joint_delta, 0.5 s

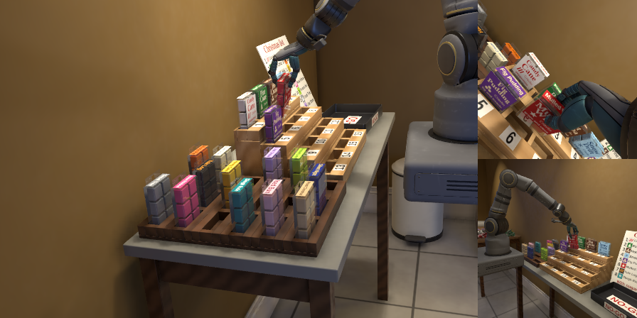R joints 60 13 31 115 46 18 -75, 491 -187 1015, 14 -9 -99, 99 3 13, 19, tips 13 24 104, 18 55 105, 4 55 105. Torso joints 573. Base. Camera 145 1077 1259, 35 -88 -32, -94 -33 -10

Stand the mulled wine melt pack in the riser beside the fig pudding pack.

R484514497519505448512485t501513496i499492498m500495498
